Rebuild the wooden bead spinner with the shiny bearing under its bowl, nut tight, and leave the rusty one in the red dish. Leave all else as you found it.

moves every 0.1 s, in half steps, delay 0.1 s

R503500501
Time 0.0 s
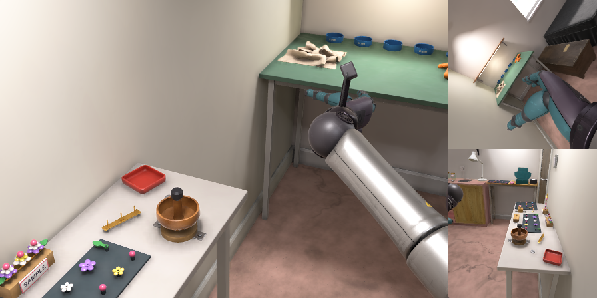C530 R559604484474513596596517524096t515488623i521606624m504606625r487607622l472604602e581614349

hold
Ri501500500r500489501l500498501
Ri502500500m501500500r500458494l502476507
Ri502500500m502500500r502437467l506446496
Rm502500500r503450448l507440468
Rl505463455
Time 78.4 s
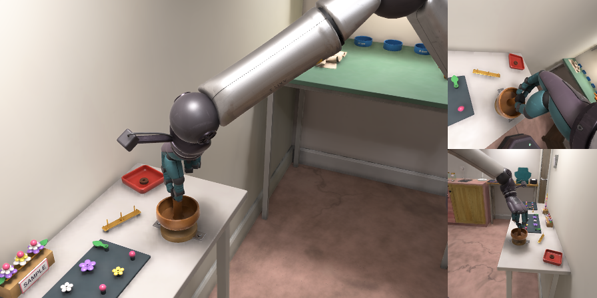C530 R478634442499600500481500598016t515529624i524561625m506561625r490543555l478542551e563537433

R503496501501622497500
R503494501500622500500
R503494501500614500500
R502494499500580500500
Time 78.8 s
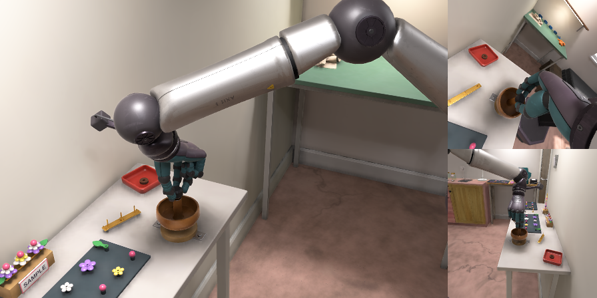C530 R478634442500600500551500586017t514530624i524561625m506562625r490543555l478542551e551552428

R503494501500542500500
hold
R503494501500504500500
hold
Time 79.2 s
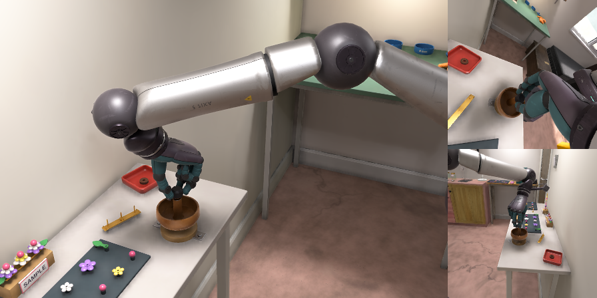C530 R478634442500600500572500570017t514530624i524561625m506562625r490543555l478542551e546562427

hold
Rt502510498i499494498m500495498
Rt501503499i500498499m500498499
Rt500499500i500501500m500501500
R503496501t500497500i500503500m500503500
Rt500495500i500505500m500505500
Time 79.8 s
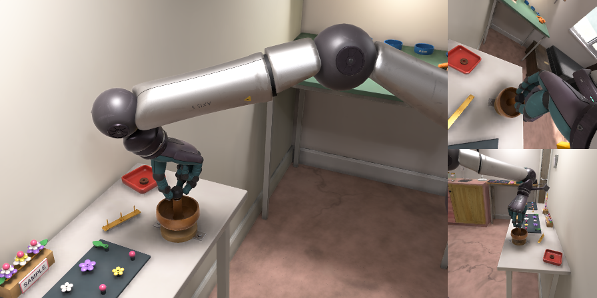C530 R478633442500600500572500569020t515529624i525563626m506564625r490543555l478542551e546563427

Rt500495500i499507500m500506500r500500503l500499504
Rt500498500i499505500m500504500r500499504l500499503
Rm501502500r500498507l501498506
R502500504r500499503l500499503
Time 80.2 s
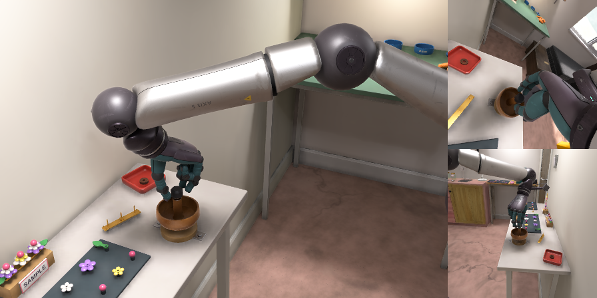C530 R478633442500600500572500569030t514524624i524569625m506569625r490542559l478541554e546562427

R505502518500494500500r500500502l500500503
R507504533500488500500r500500502l500500502
R508502539500482500500
R510500535500482500500t501501500r500500502
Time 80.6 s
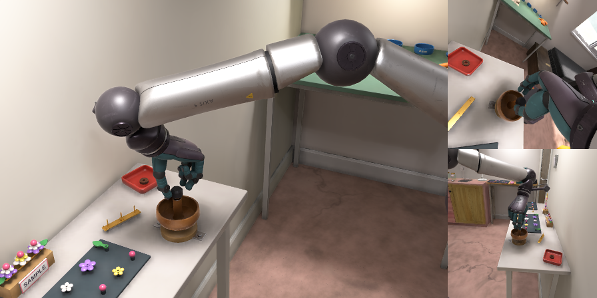C530 R478634445500600500569500572033t514522624i524570625m507570625r490541563l478540558e547561428

R515500531500482500500r500500502l501500501
R522500527500482500500t499505500
R528500517500480500500t497506500
R531500503500480500500t496505499r500499501
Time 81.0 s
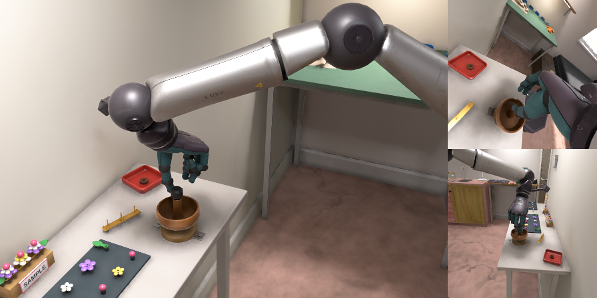C530 R480634450500600500561500579032t519523625i524570625m507570625r490541565l479539559e549556432

R530500488499480498500t495503499e524460494
R524500478499480498500t495501499
R511500471500480500500t496498500
R499500469500480500500t497496501
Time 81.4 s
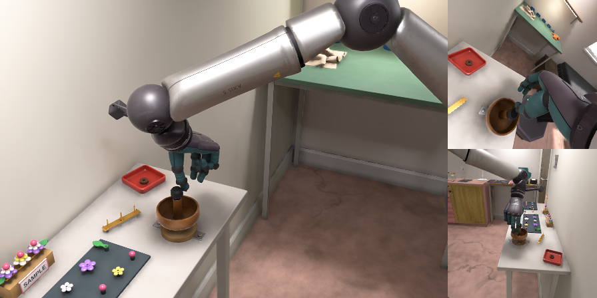C530 R484634450500600500552500585025t515530623i524570625m507570625r490540566l479540559e554549432

R487500473500480500500t499494501
R479500478500482500500t501493501
R473500488500482500500t502493501
R470500496500482500500t504494501
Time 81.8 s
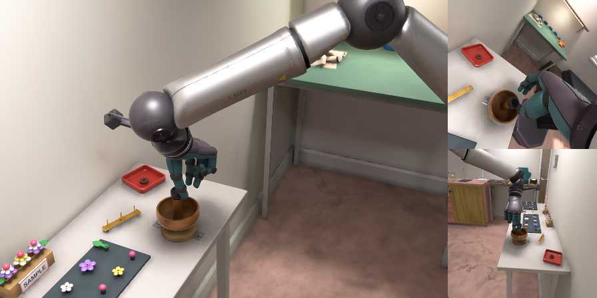C530 R482634444500600500541500591029t510525624i524570625m507570625r490540566l479540559e554547429

R473500508500482500500t505497501
R476498518500482500500t506500501
R482500526500482500500
R490500528500482500500t504504500
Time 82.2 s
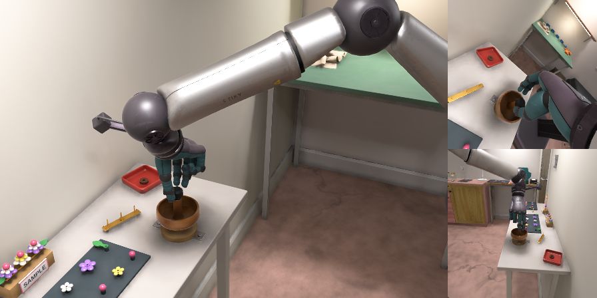C530 R477634445501600500530500595036t514519625i524570625m507570625r490540566l479540559e553549429

R498500530499482503500t503505500
R507500530499480503500t501507499
R519498526500480500500t499507499
R528498517500480500500t497506499
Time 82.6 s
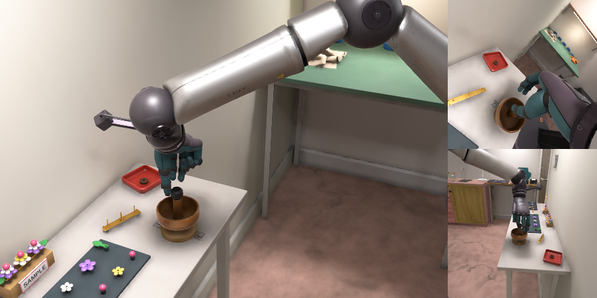C530 R476634450500600500519500598032t520522625i524570625m507570625r490540566l479540559e554548432

R531498503500482500500t496503499
R529500491500482500500t495500500
R522500479500482500500t495498500
R511500471500480500500t496495500
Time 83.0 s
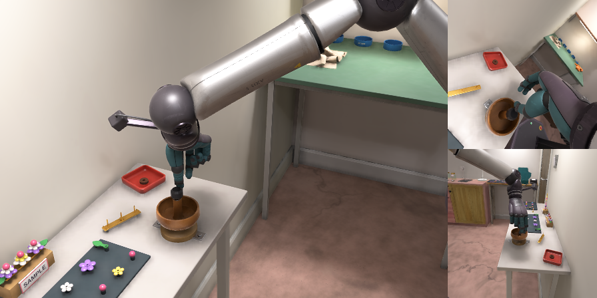C530 R481634451500600500508500600024t516530623i524570625m507570625r490540566l479540559e559542434

R501500468500480500500t497493501
R492500468500480500500t499492501
R483500473500482500500t502492502
R475500480500482500500t504494501
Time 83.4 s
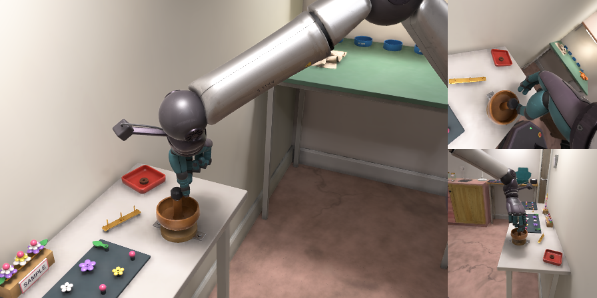C530 R481634447501600500498500600028t510527623i524570625m507570625r490540566l479540559e561539433

R470498491498482501500t505497501
R470498503500482500500t506500500
R475500513500482500500
R479500520501482502500t504503500
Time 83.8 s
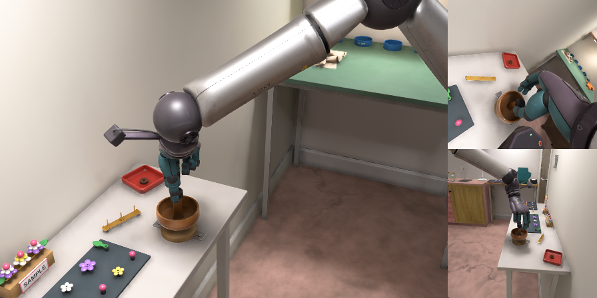C530 R476634445501600500485500599036t514519625i524570625m507570625r490540566l479540559e559541433

R488500527499482503500t502505500
R496498530498480501500t501506500
R507498530500480500500t499506499e514486513
R517498527500482500500t497505499
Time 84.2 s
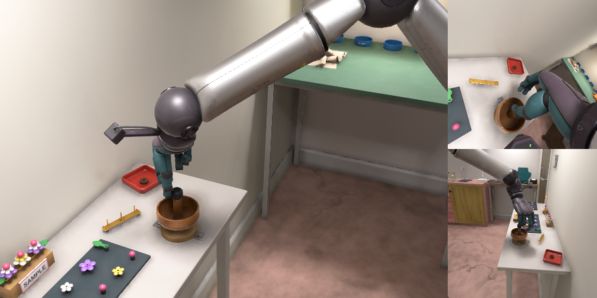C530 R473634448500600500476500597034t519521625i524570625m507570625r490540566l479540559e560541435

R527500515500482500500t495504499
R531500503500482500500t494501500
R531502490500480500500t494498500
R524500478500480500500t495495501
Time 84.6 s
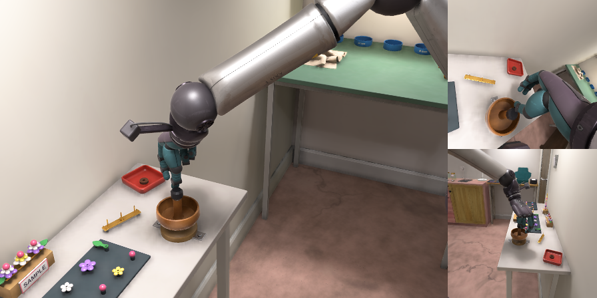C530 R477634452500600500464500593025t516530623i524570625m507570625r490540566l479540559e564537437

R514500472500480500500t497494501
R505500468500482500500t500493501
R496500468500482500500t501492501
R487498468498482501500t503491501
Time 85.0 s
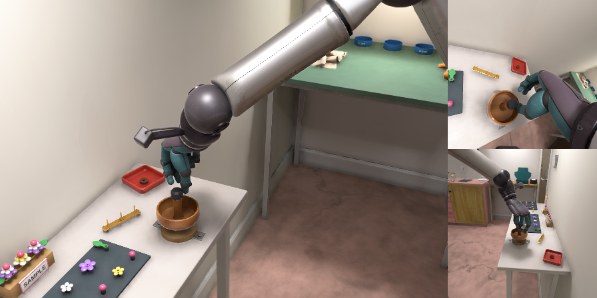C530 R479635448501600500453500588026t510529623i524570625m507570625r490540566l479540559e567534437

R478498473498480501500t505491502
R471498480498480501500t509492502
R465498487498480501500t513492502
R467498493499482503500t517493502
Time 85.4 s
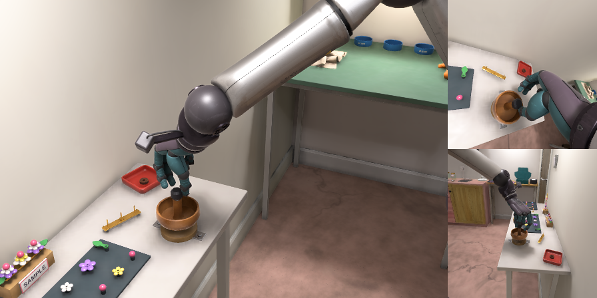C530 R476634446501600501443500582031t502523623i524570625m507570625r490540566l479540559e567534438

R469500501499482503500t521497502
R473498508499482503500t525504502
R480498513497482504500t529510501
R489498517497484504500t532517501
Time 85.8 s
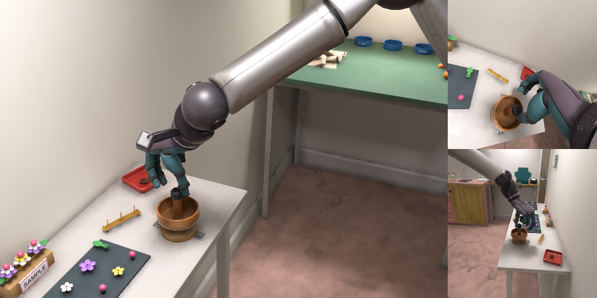C530 R473635447502600501434500575048t500507623i524570625m507570625r490540566l479540559e566536441

R500498516499484503500t532524500
R508498511499484503500t529530498
R513500499499484503500t525535496
R515500490499486503500t520538494
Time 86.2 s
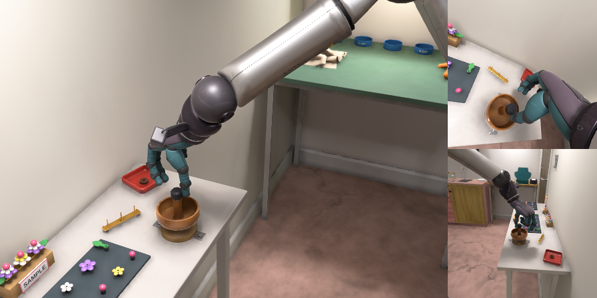C530 R475634450501600500425501566050t516505625i524570625m507570625r490540566l479540559e569534444

R511500483499486503500t516537492
R507500476499486503500t513535491
R504500466499484503500t511532491
R503498460499484503500t510529492
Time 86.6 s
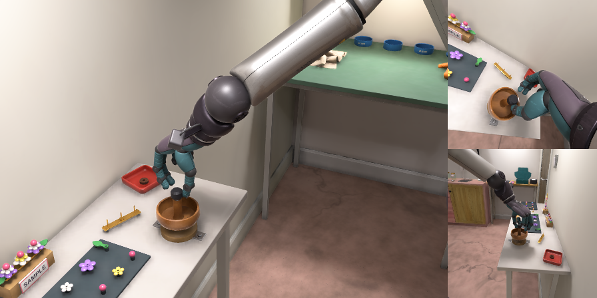C530 R478635447501600500419501558032t521523624i524570625m507570625r490540566l479540559e572532445

R500498466t510525492
R494496476t511520493
R490496482t511515494
Rt512512495
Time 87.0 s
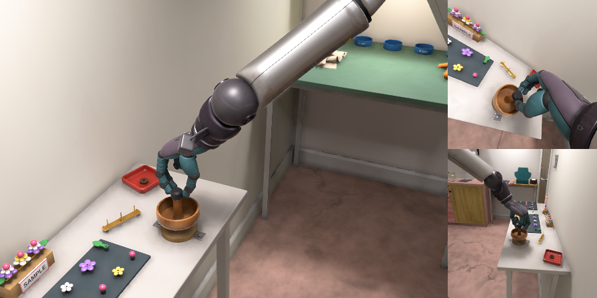C530 R480635444501600501415501553021t517534623i524570625m507570625r490540566l479540559e574530445

Rt512510496
Rt513508497
R492496490t513506498
R497496495t513505498
R501496497t513504499
R502496499t512502499
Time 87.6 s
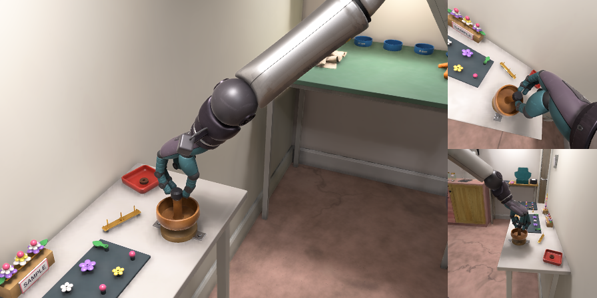C530 R480635444501600500415500553022t516533623i524570625m507570625r490540566l479540559e574530445

R501496497t511500499
Rt509499499
Rt508498500
Rt506497500
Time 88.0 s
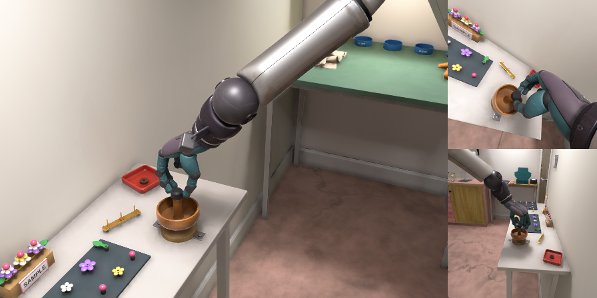C530 R480635445500600500415500553023t520531623i524570625m507570625r490540566l479540559e574530445

Rt504497501
Rt500493501i500504500m500504500
R501498497t492493501
R498498496t490494501
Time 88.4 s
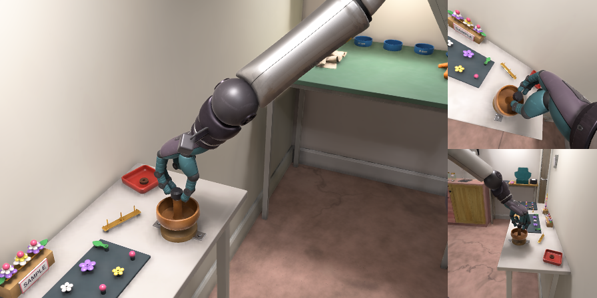C530 R479635444500600500415500553029t525526624i524571625m507571625r490540566l479540559e574530445

R495498491t492497500
R492498490
hold
hold
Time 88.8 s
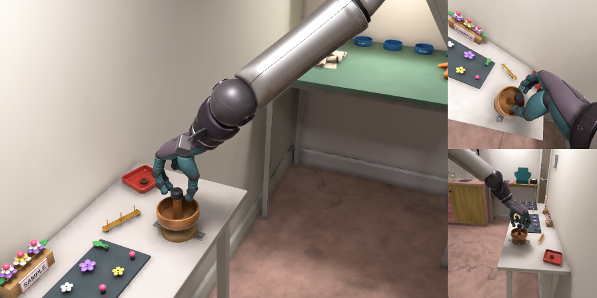C530 R479635443500600500415500553038t516521624i524574625m507574625r490540566l479540559e573530445

hold
hold
Rt499505500i500495500m500495500
hold
Rt500505500i500495500m500495500
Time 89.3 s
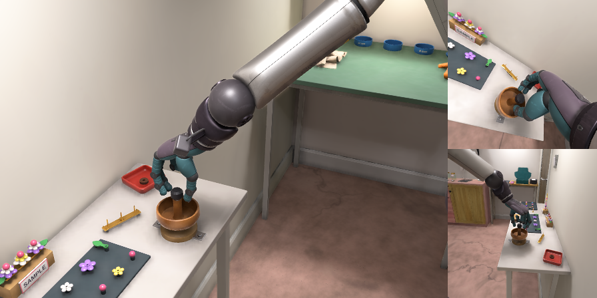C530 R478635442500600500415500553033t515523624i524571626m507571625r490540566l479540559e573530444

Rt500504500i500495500m500495500
Rt500504500i500495500m500495500
Rt500504500i500495500m500495500
Rt500504500i500494500m500494500
